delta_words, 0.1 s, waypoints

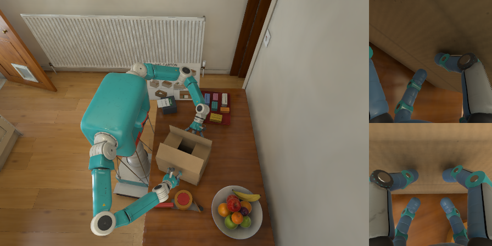R -40 1229 457, 33 62 71, 47 55 -69, 44, tips 0 -29 123, 29 0 123, 0 29 123, -29 0 123. L 58 1222 684, -33 63 -70, -26 -77 -58, 19, tips 0 16 123, 96 0 109, 0 -16 123, -90 0 114. Base. Camera 2129, 1 83 56, 100 -1 0

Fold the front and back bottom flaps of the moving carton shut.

R right 2 away 5 cw 1 open 1t500500500i500500500m500501500r500500500 L left 3 near 4 cw 1 open 1t500501501i500500500m500500500r496500497 B500500500
